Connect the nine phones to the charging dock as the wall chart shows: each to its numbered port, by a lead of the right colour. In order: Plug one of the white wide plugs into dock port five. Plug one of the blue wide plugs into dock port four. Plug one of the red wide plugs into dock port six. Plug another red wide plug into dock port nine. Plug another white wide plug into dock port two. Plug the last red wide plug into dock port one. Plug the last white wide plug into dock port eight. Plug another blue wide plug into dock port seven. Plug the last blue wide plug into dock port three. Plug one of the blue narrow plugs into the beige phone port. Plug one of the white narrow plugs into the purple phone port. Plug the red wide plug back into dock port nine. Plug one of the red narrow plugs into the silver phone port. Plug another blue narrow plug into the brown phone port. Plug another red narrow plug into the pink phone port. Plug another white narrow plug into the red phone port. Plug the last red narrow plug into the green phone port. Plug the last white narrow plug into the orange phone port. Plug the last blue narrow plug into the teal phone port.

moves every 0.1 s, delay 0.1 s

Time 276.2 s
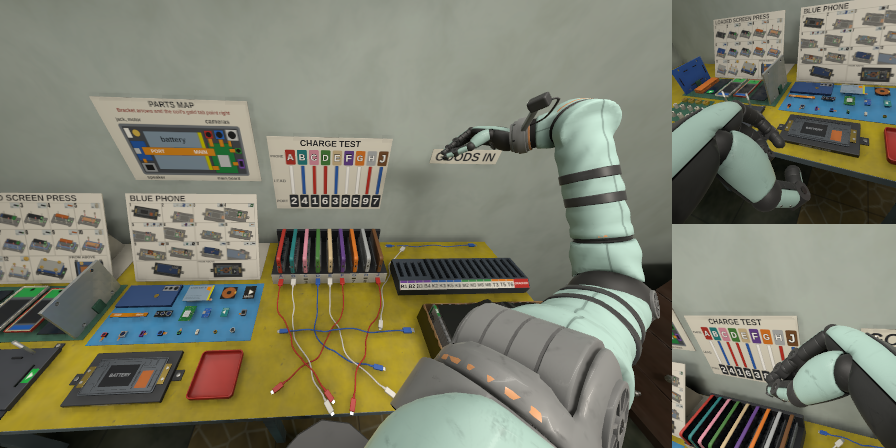C538 R569545377419558499497498600000t512535604i518543606m503541605e614574304 L391612247540582541571500429014t514479590i514442592m505464562e413596145 E457536

Rt501499501i500503501m500498499
Rt500484503i501518503m501491487
Rt499473502i497536501m502490471
Rt499466500i495539498m502496463
Rt501467497i497530496m501503471
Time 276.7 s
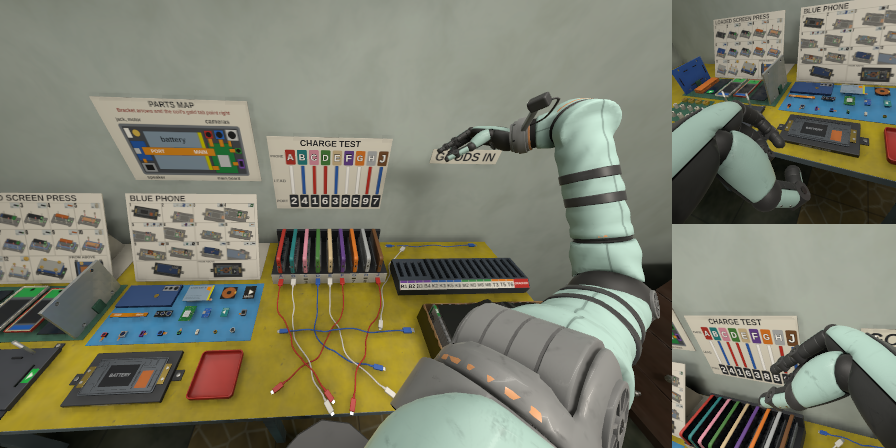C538 R569545377419558499497498600026t512513607i516572608m505531578e614574304 L391612247540582541571500429014t514479590i514442592m505464562e413596145 E457536

Rt501477496i496517496
hold
Rm500501498
Rt500497499
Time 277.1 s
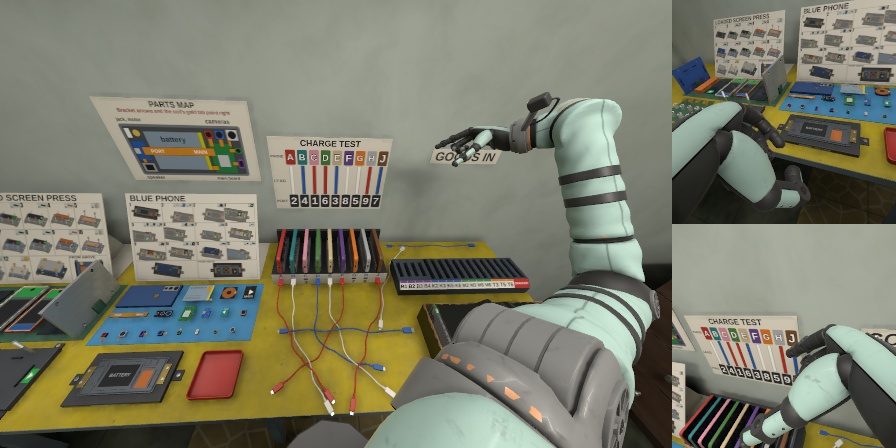C538 R569545377419558499497498600059t513491604i513589604m505536563e614574304 L391612247540582541571500429014t514479590i514442592m505464562e413596145 E457536

hold
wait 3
B494498500
B484493500
B472488500
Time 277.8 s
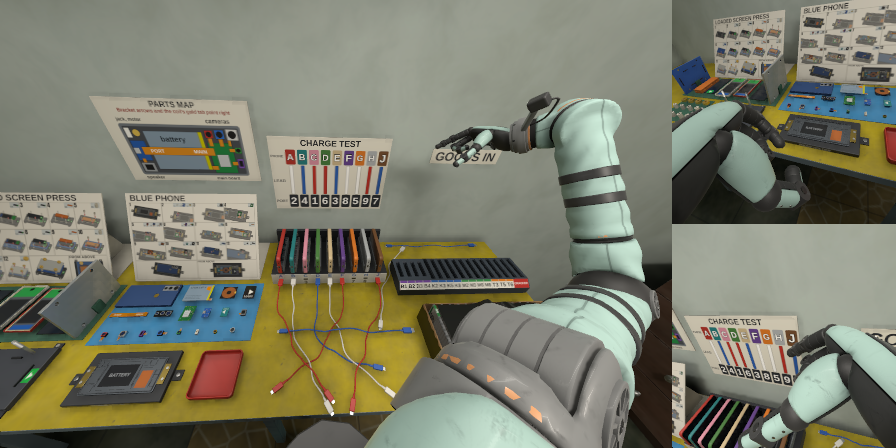C538 R569545377419559499497498600061t513489603i513589604m505536562e615574304 L391613247541582540571500429014t514479590i514442592m505464562e414595145 E457536

B462484500
B453480500
B446478499
B443477499
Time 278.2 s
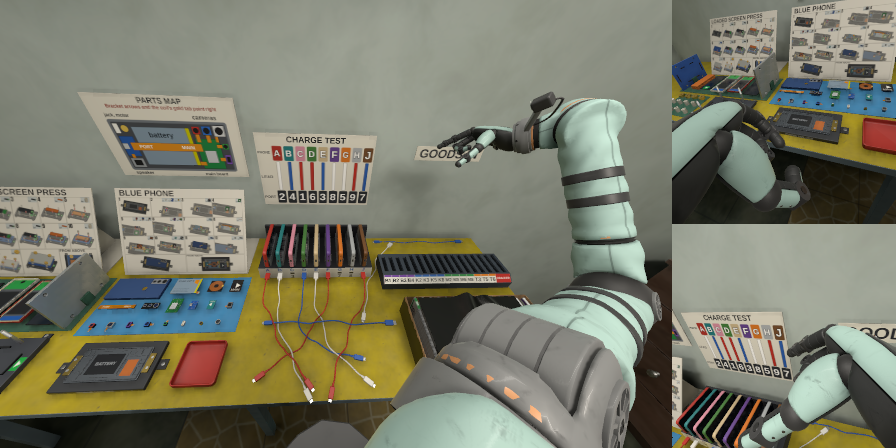C538 R570544376419558499497498600061t513489603i513589604m505536562e616574303 L392612246541582541571500429014t514479590i514442592m505464562e415595144 E457536

B443476500
R497498500 B445477500
B449479500
B457482500
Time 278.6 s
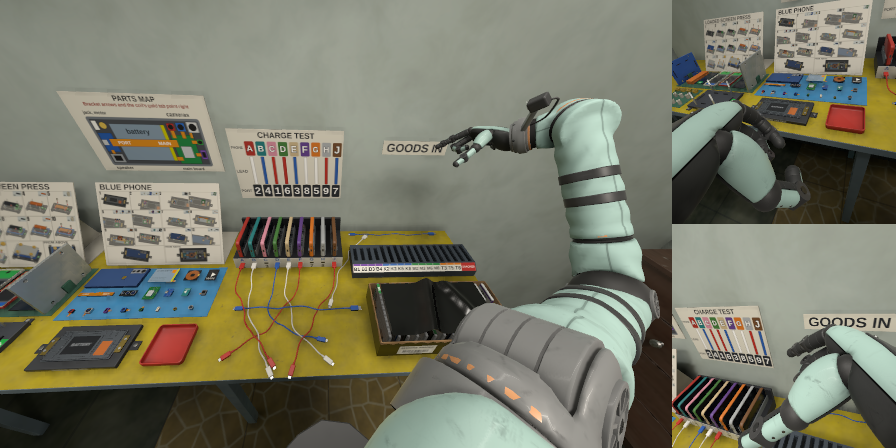C538 R569545377419558499497498600061t513489603i513589604m505536562e616574303 L391612247540582541571500429014t514479590i514442592m505464562e415596144 E457536

B467486499
B478491499
B489496500
hold
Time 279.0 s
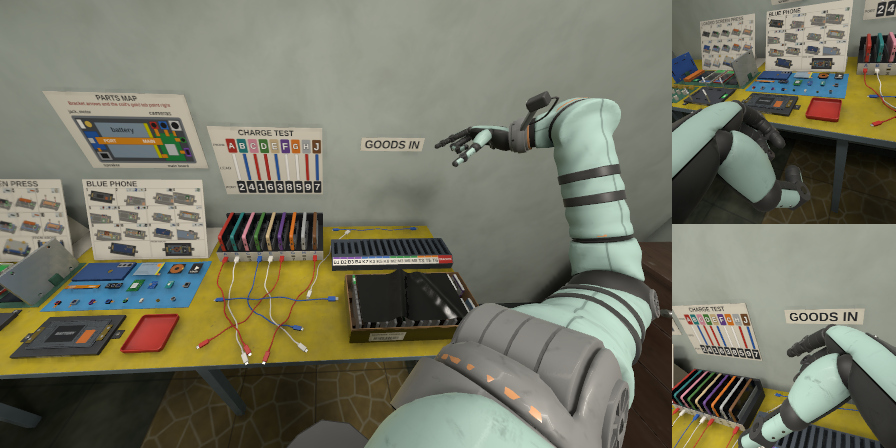C538 R568545377418558499497498600061t513489603i513589604m505536562e611574306 L390612248540582541571501430014t514479590i514442592m505464562e411596146 E457536

hold
hold
hold
hold
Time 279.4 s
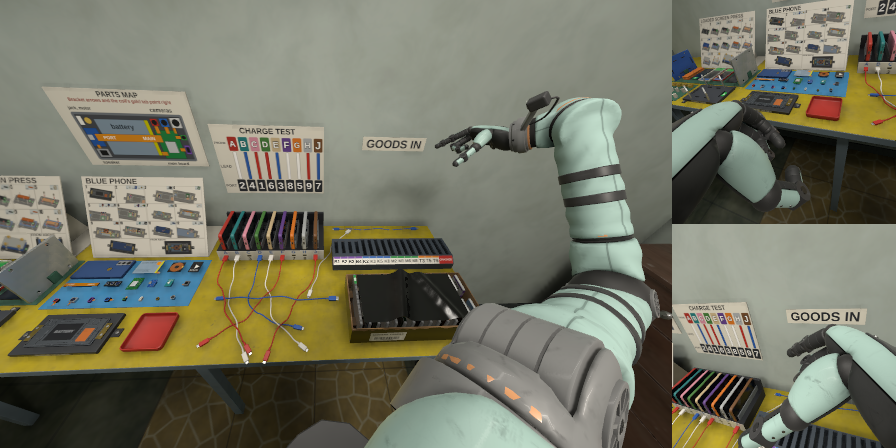C538 R569545377419559499497498600061t513489603i513589604m505536562e615574304 L391613247541582540571500429014t514479590i514442592m505464562e414595145 E457536

hold
hold
hold
hold
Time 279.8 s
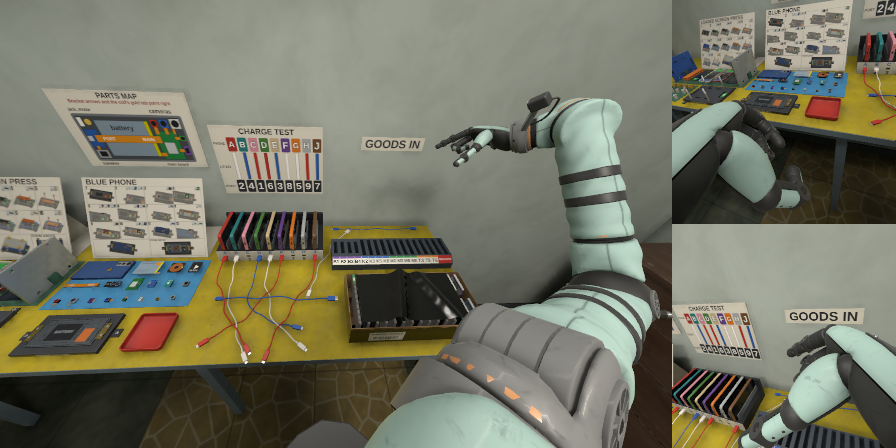C538 R569545377419558499497498600061t513489603i513589604m505536562e614574304 L391612247540582541571500429014t514479590i514442592m505464562e413596145 E457536

hold
E510501
E535504
E566508
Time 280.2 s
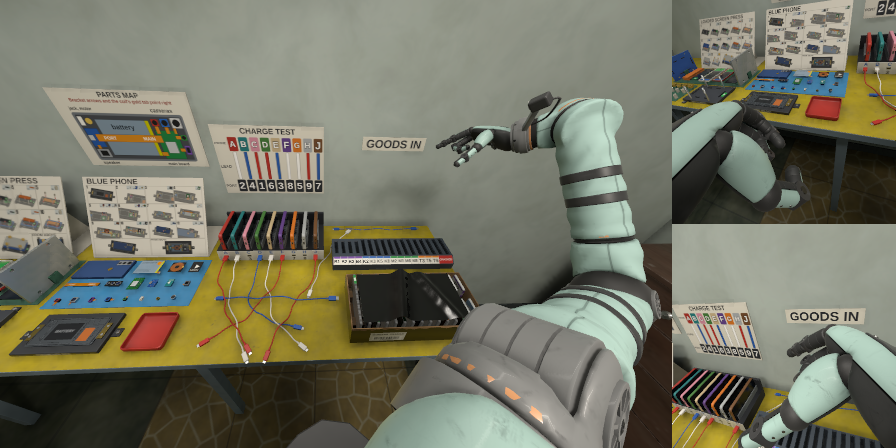C538 R570545376419558499498498600061t513489603i513589604m505536562e615574303 L391612248541582540570500429014t514479590i514442592m505464562e413595146 E458536

E590510
E594510
E576508
hold
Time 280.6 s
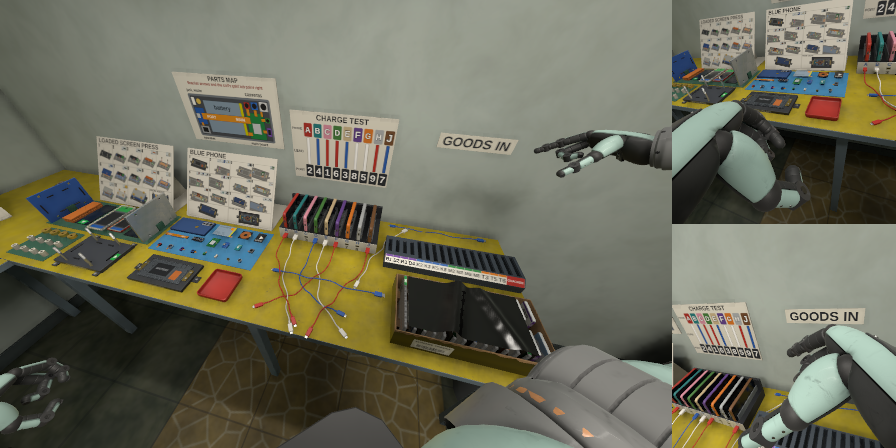C541 R613544348423558525530498595061t513489603i513589604m505536562e632573264 L402611284552582525544500410014t514479590i514442592m505464562e390595180 E476538

hold
hold
hold
hold
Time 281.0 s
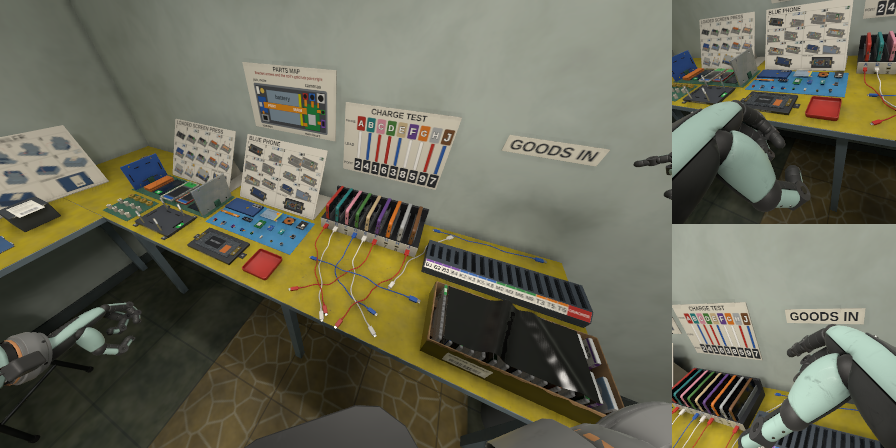C542 R630544329428558537545498589061t513489603i513589604m505536562e636573244 L412611299555582517529500404014t514479590i514442592m505464562e383594199 E485539

hold
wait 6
R492508504500497499500t500506502i500494502
R484519509499493498500t500510499i500488497
R477528513499489498500t500514494i500484490
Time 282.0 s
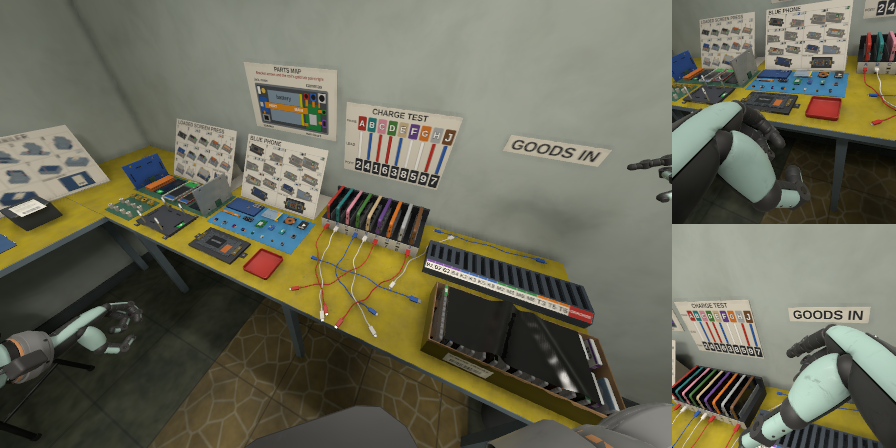C542 R628547331427559535542498591057t513491604i513586605m505536562e635574245 L412611299555582517529500404014t514479590i514442592m505464562e383594199 E485539

R473534517499487497500t500513489i500487487
R470538518498486496500t500511487i500490489
R469539518498485496500t501511491i501490495e493518517
R469538518499485497500t501511496i502490499
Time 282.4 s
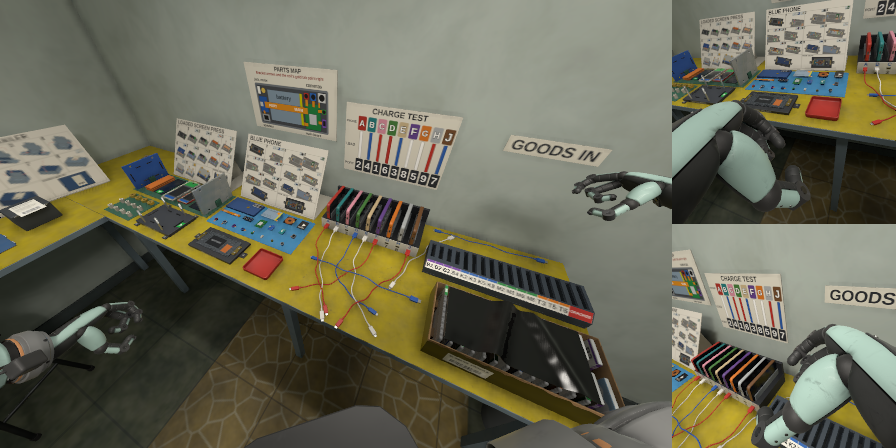C542 R614565338425564516520499598029t513510592i513566592m505536562e633582251 L412611299555582517529500404014t514479590i514442592m505464562e383594199 E485539

R469538518500486496500t501510498i501489500
R469539517500486496500t501510499i501495500
R469539517500486496500t500505500i500499500e488518522
R470538518500486496500t500503499i501494498m500500499e486518524
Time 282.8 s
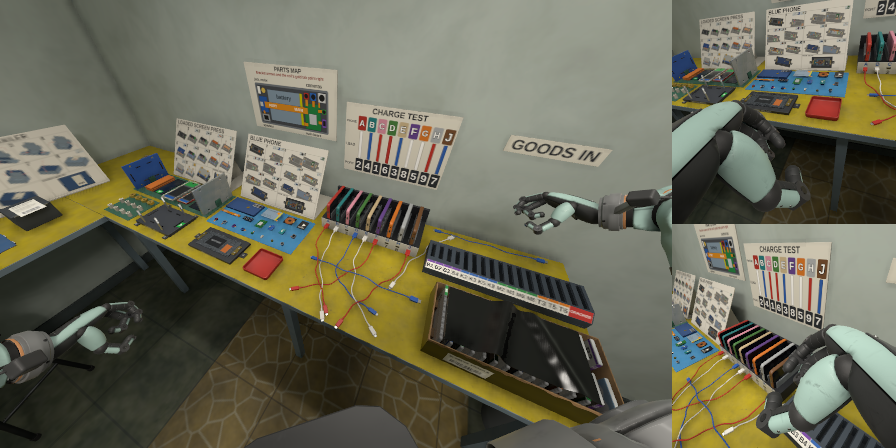C542 R600583346427568499498499600013t514521590i514558592m505536562e628590260 L412611299555582517529500404014t514479590i514442592m505464562e383594199 E485539

R469538518500486496500t499495500i500498500m500501500e485516525
R469539517500486496500t501500500e484516525
R469539517501486496500t501504499i501496499e482516526
R469538517501486496500t501515495i502487493m500500498e479515527
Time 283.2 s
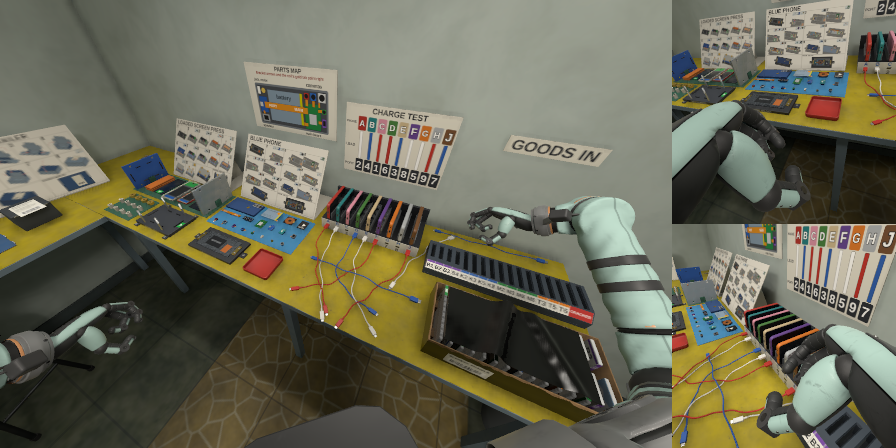C542 R588599352432571485478500598014t514520590i514555591m505537562e623595268 L412611299555582517529500404014t514479590i514442592m505464562e384594199 E485539

R469538517501486496500t500502500i500501500m500499500e477514527
R470539517502486496500m500500501e475514527
R471540516502486496500e473513527
R473541514502486496500e471511525
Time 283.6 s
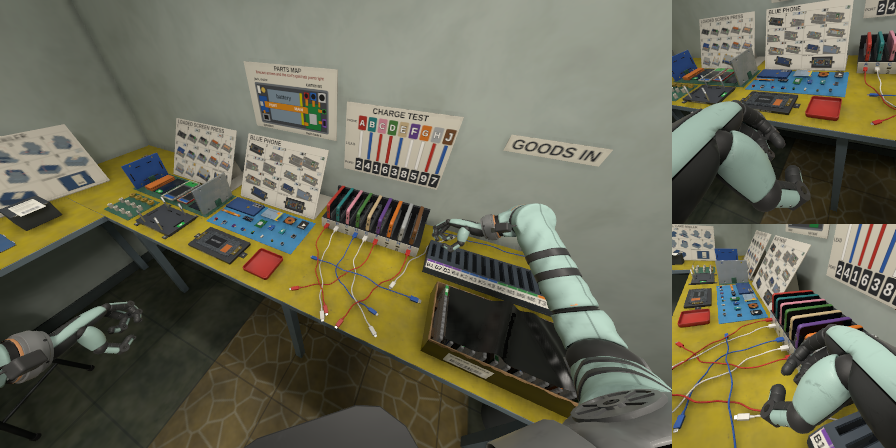C542 R574619361442576470454500589009t514524590i515555591m505537562e610603283 L412611299555582517529500404014t514479590i514442592m505464562e384594198 E485539

R476543512502486496500
R480546510502486497500
R483547508502486497500
R486544506503487496500
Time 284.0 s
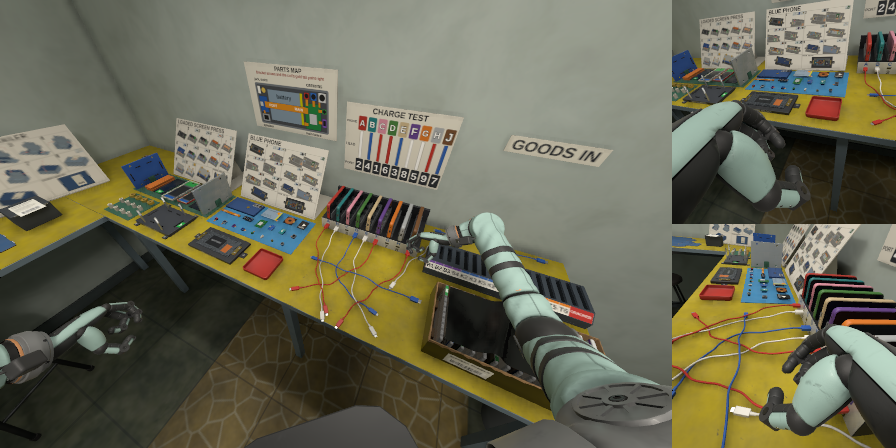C542 R565638365451578461438500578011t514523590i515556591m505537563e600606291 L412611299555582517529500404014t514479590i514442592m505464562e384594198 E485539

R489539505503489497500
R492532503502491497500
R495524502502493498500
R497513500
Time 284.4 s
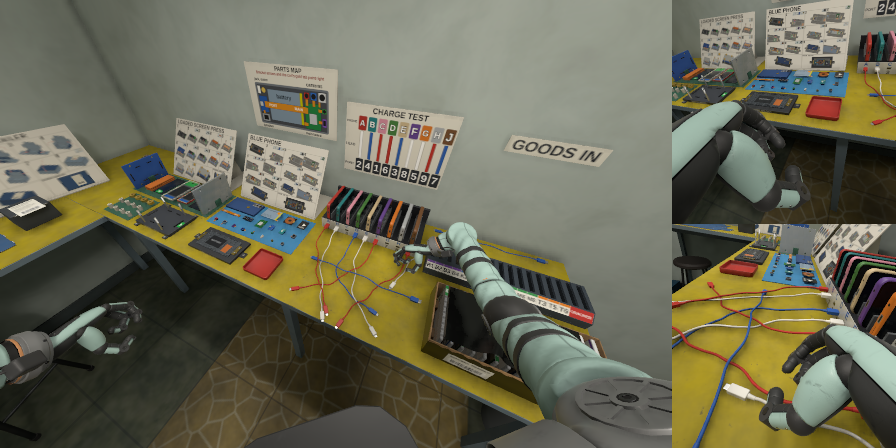C542 R561654367461581457426500567011t514523590i515556591m505537563e589604301 L412611299555582517529500404014t514479590i514442592m505464562e384594198 E485539

hold
hold
hold
hold
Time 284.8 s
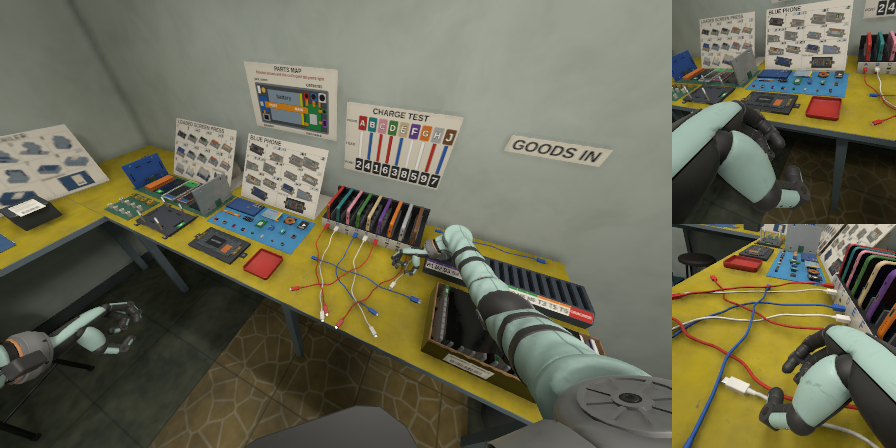C542 R561657367462582457425500566011t514523590i515556591m505537563e587603303 L412611299555582517529500404014t514479590i514442592m505464562e384594198 E485539

hold
R495502492
R490506483500501499500
R489509480
R490511482
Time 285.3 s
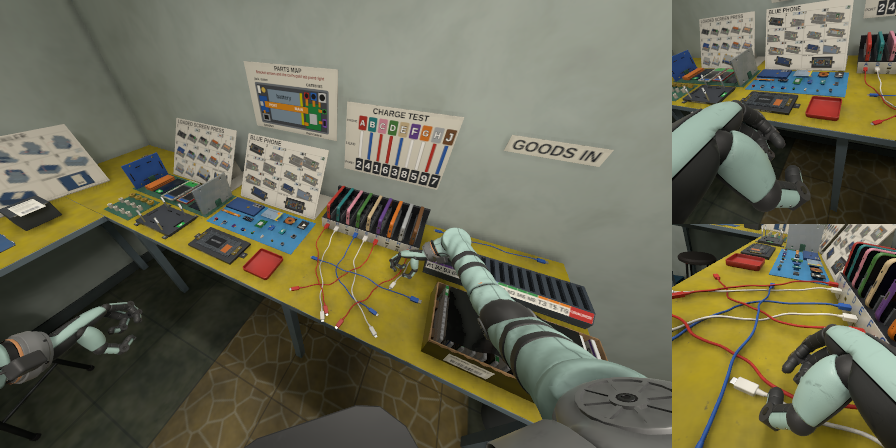C542 R558658364463582457425501566011t514523590i515556591m505537563e588607298 L412611299555582517529500404014t514479590i514442592m505464562e384594198 E485539

R492511488
R496509494
R502505496500498500500
R505501496500496501500
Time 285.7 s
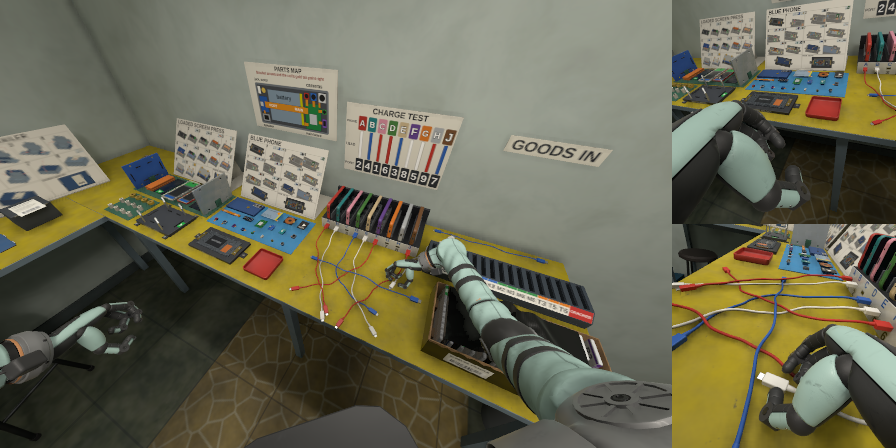C542 R555663359463582457426501567011t514523590i515556591m505537563e588612293 L412611299555582517529500404014t514479590i514442592m505464562e384594198 E485539

R503500497
R500501499500499500500
R499502500
R500502500
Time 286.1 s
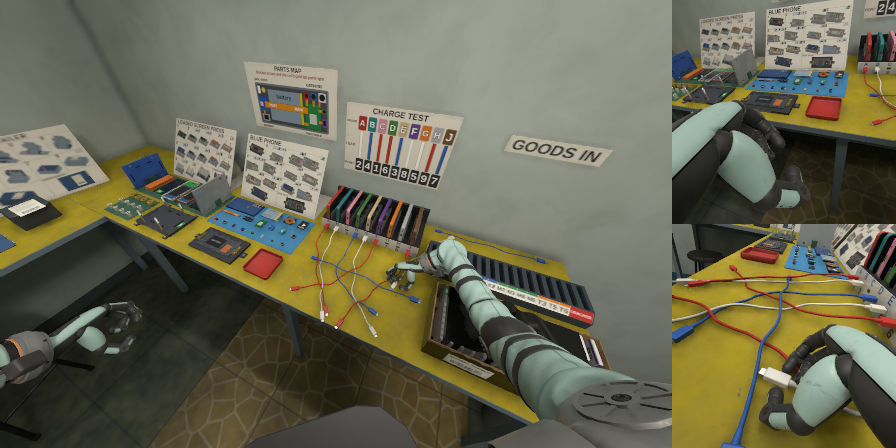C542 R556665358464582456423500564011t514523590i515556591m505537563e587611294 L412611299555582517529500404014t514479590i514442592m505464562e384594198 E485539

R500501500
hold
hold
Rt500503500i500498501
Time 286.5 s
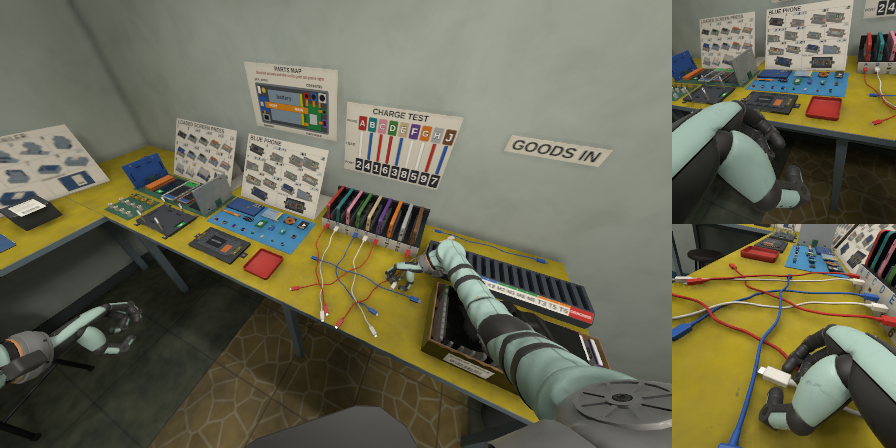C542 R556665358464582456423500564011t515523590i515555591m505537563e587611295 L412611299555582517529500404014t514479590i514442592m505464562e384594198 E485539

Rt500505500i500496501
hold
Ri500495500
Rt500502500i501494500
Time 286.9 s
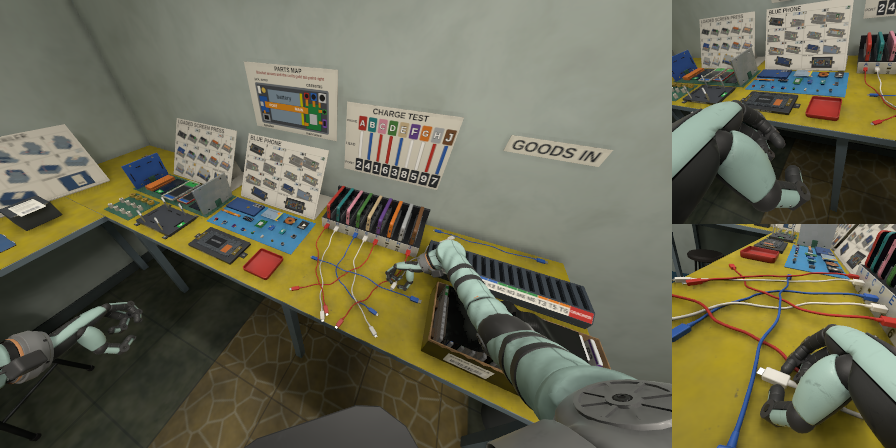C542 R556665358464582456423500564006t515526590i515553592m505537563e587611295 L412611299555582517529500404014t514479590i514442592m505464562e384594198 E485539

hold
Rt500499500
Rt500504497i501493496m500500499
Rt501512493i502487491m500500497
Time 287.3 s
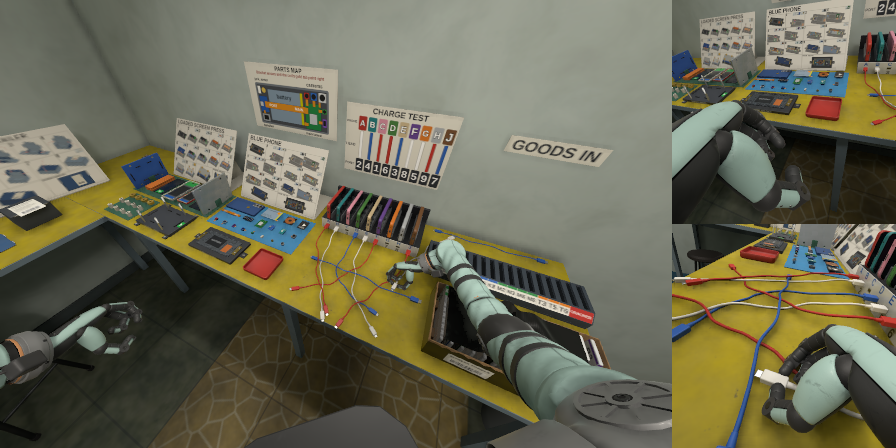C542 R556665358464582456423500564003t515527591i516550593m505537563e587611295 L412611299555582517529500404014t514479590i514442592m505464562e384594198 E485539

Rt502518490i503482488
R501499498i503483489m500500497
R500495498m500500497
R500492499i503482488
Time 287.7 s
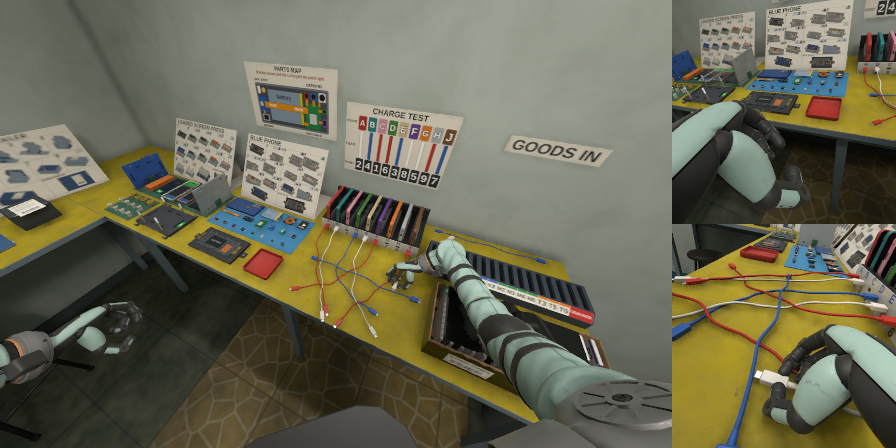C542 R556665358464582456423500564002t515528590i516549592m505537560e587611295 L412611299555582517529500404014t514479590i514442592m505464562e384594198 E485539

R501487501t502516491i503483489m500500497
R502482503t502512494i503487492
R503481505t501509496i501491495m500500497
R504482506
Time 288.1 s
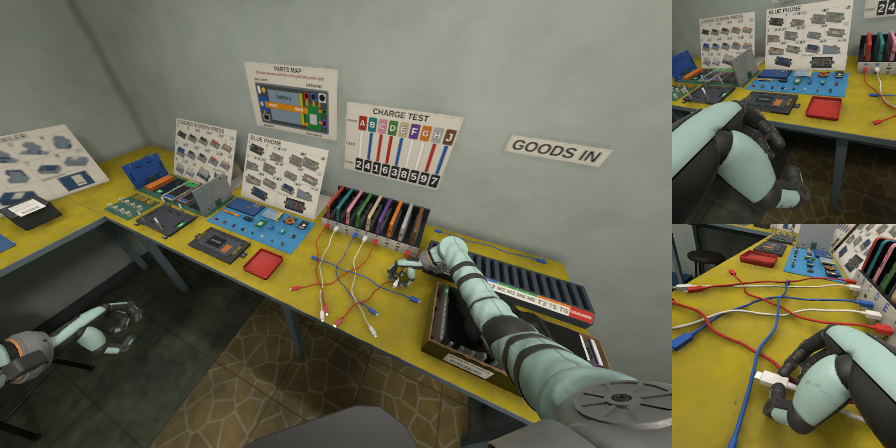C542 R556659359464582456423501564002t515528590i515548592m506537556e589610295 L412611299555582517529500404014t514479590i514442592m505464562e384594198 E485539

R503489504m500500498
Rm500500498
R500498499
R500498499
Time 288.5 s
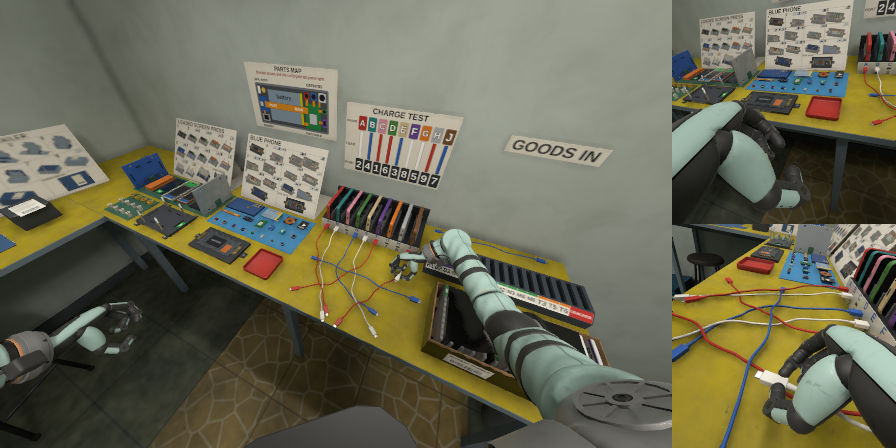C542 R557656361464582456423501564002t515528591i515548593m506537554e589609296 L412611299555582517529500404014t514479590i514442592m505464562e384594198 E485539

R501497499
R502491499499501501500
R503484499497502503500
R504478498496503505500
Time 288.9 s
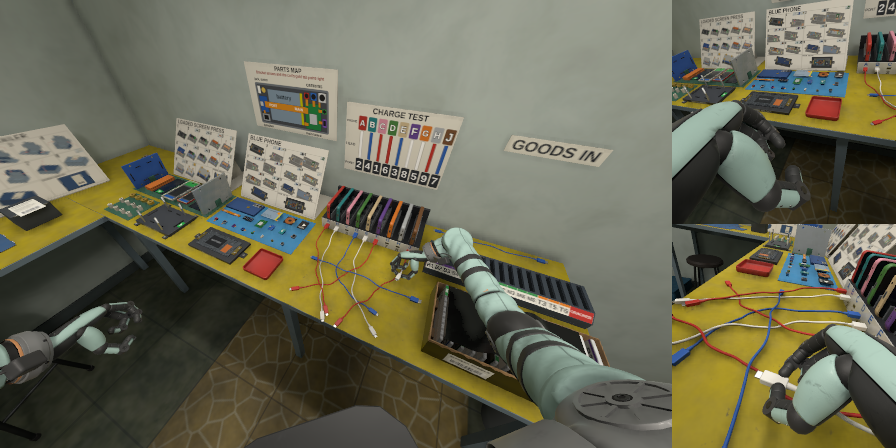C542 R557653361462581455424501565002t515528591i515548593m506537553e590609296 L412611299555582517529500404014t514479590i514442592m505464562e384594198 E485539

R505474498495504505500
R506473499495505505500t501510495i502490494m500501500
R506471501495505506500t501509496
R508465503495506506500e509494500
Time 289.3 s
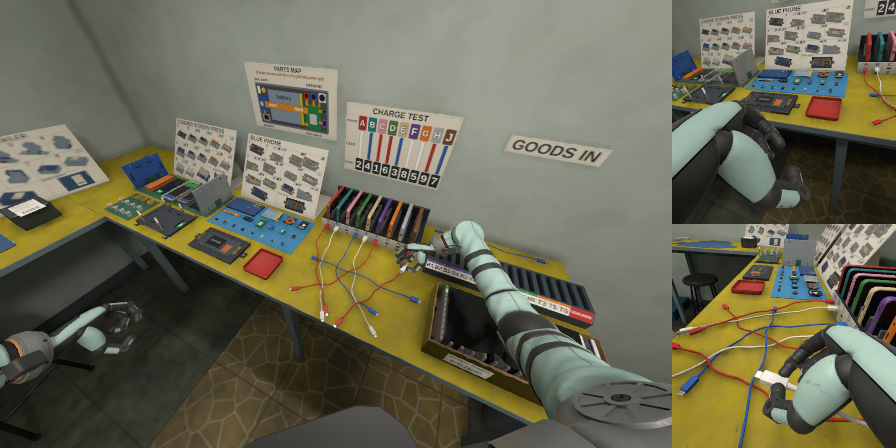C542 R559643361454575452428500570003t515528591i515548593m506538553e594607295 L412611299555582517529500404014t514479590i514442592m505464562e384594198 E485539

R511459504495508507500
R513454506494510507500t501510495
R513450507493510508500t502512494i503488493
R514449508494510509500t502514493i503486491
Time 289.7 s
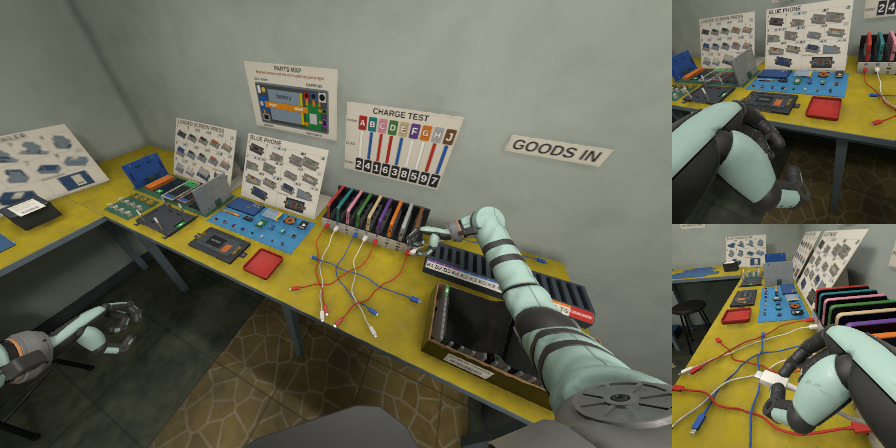C542 R564621364439564453439500579003t515528591i515548593m506538553e602601294 L412611299555582517529500404014t514479590i514442592m505464562e384594198 E485539

R515450510495511508500t502515492i503485490
R514450514496511506500t502517490i504484488
R514450517497511505500t502519489i504482487
R515451519498512504500t502515492i503485490m500500499e506480510
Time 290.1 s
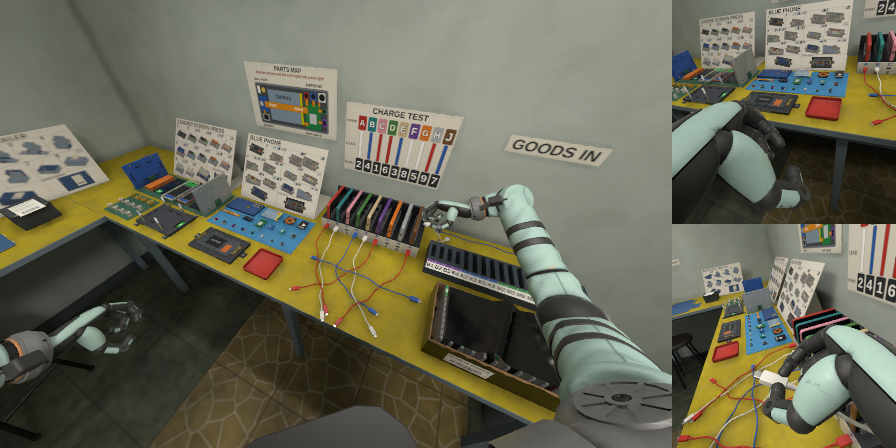C542 R570599370426554461453500588003t515528591i515548592m506538553e608593297 L412611299555582517529500404014t514479590i514442592m505464562e384594198 E485539

R515452520499512503500t501512494i502488493e504480511
R514452521499512502500t501510495i502490494e503477512
R514452521499512502500t501509496
R512452519500511502500t502511495i501489493
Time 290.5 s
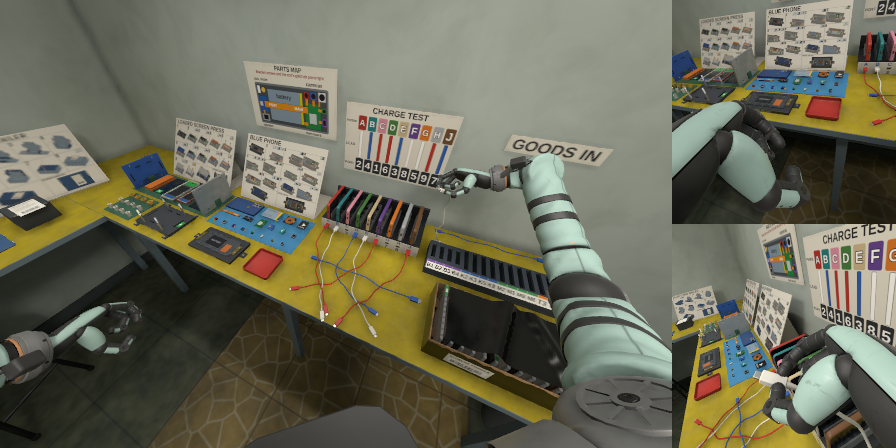C542 R577578380418551474470500595003t514528591i516548593m506538552e609582302 L412611299555582517529500404014t514479590i514442592m505464562e384594198 E485539

R508453515501510501500t502513494i502487492
R501460504501508500500t502515492i503486491
R494468494500505500500t502514492i503487491
R492473489500504500500i503486491
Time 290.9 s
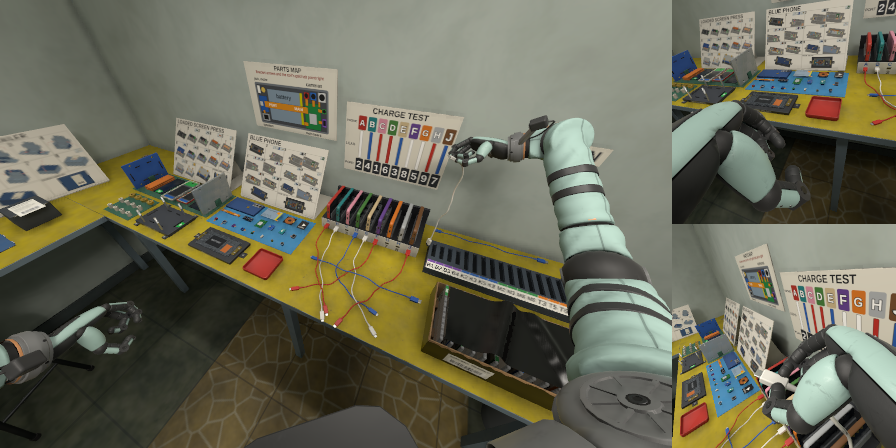C542 R577561384415550484481500598003t515528591i515548593m506538552e612574303 L412611299555582517529500404014t514479590i514442592m505464562e384594198 E485539

R492476487500503500500t502516491i503484489
R491477484500503501500t502518490i504483488
R488479480t502519489i504482487
R483487469m500500501
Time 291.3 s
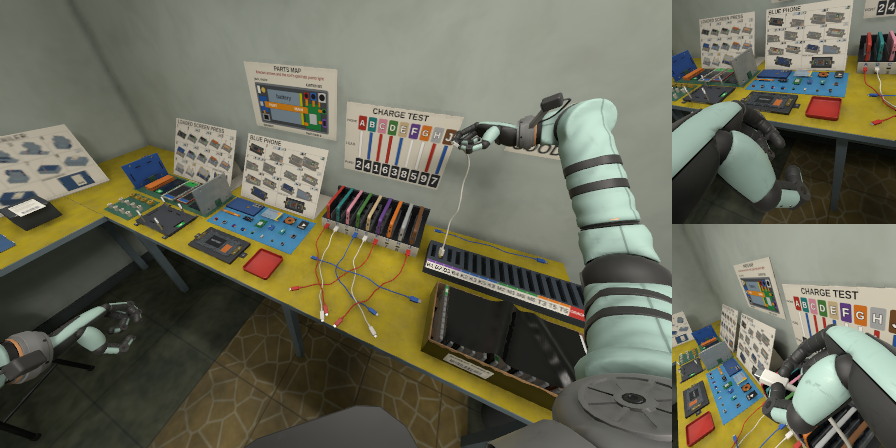C542 R574553378414550488486500599003t515528591i515548593m506538552e615573300 L412611299555582517529500404014t514479590i514442592m505464562e384594198 E485539

R478497458500497500500e513513477
R475502452500496500500e512517475
R475505451500496500500e511517475
R476508451500495500500e509517475
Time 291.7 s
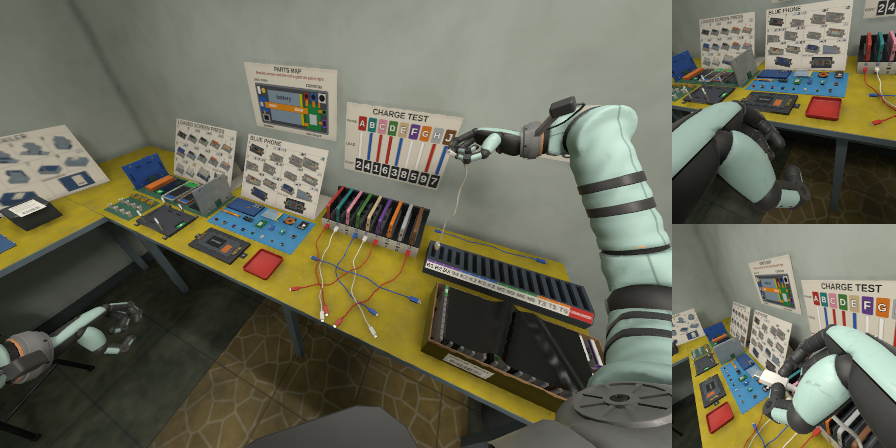C542 R563553358415551485483500598003t515528591i516548593m506538553e622579288 L412611299555582517529500404014t514479590i514442592m505464562e384594198 E485539

R476510453500495500500e506517476
R476516458500496500500
R475522463499497501500
R474524472
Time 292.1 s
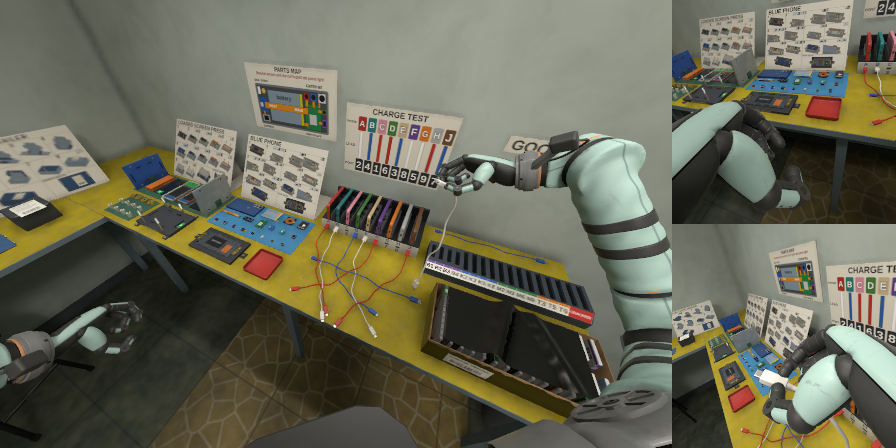C542 R552560340416550481478499598003t515528591i516548593m506538553e624588278 L412612299555582517529500404014t514479590i514442592m505464562e384595199 E485539

R473524480500499500500
R471523485500502500500e491520495
R470522488500504500500t502517490i503484488e489520497
R469525494500505499500t502513493i503487492m500500499e485520501
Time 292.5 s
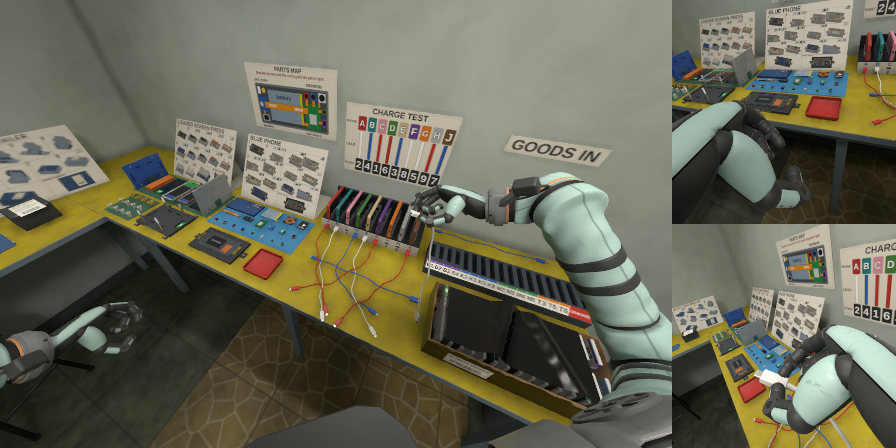C542 R541569334415550483480500598003t515528591i516548593m506538553e621594275 L412611299555582517529500404014t514479590i514442592m505464562e384594199 E485539

R468529500500506499500e481522503
R468533509500507498500t502515492i503486491e475525507
R469535516500508496500t502516491i504484490e470525510
R468534521500510496500t502518489i504483488e465525512
